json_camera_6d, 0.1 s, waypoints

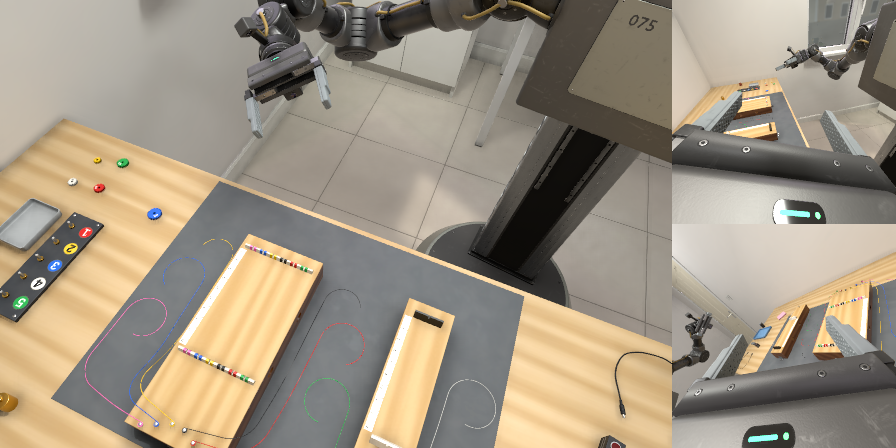R -72 -173 702, 19 85 -50, -92 34 22, 110. L 452 68 458, -83 -44 35, 54 -43 72, 110. Camera 1536, 4 -57 -82
{"right": {"position": [-0.072, -0.173, 0.702], "rotation": [-0.357, -0.412, -0.839, -0.915, 0.335, 0.224], "gripper": 0.110}, "left": {"position": [0.452, 0.068, 0.458], "rotation": [0.167, -0.786, -0.595, 0.536, -0.434, 0.724], "gripper": 0.110}}

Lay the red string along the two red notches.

{"right": {"position": [-0.072, -0.173, 0.702], "rotation": [-0.357, -0.412, -0.839, -0.915, 0.335, 0.224], "gripper": 0.106}, "left": {"position": [0.452, 0.068, 0.458], "rotation": [0.167, -0.786, -0.595, 0.536, -0.434, 0.724], "gripper": 0.110}}
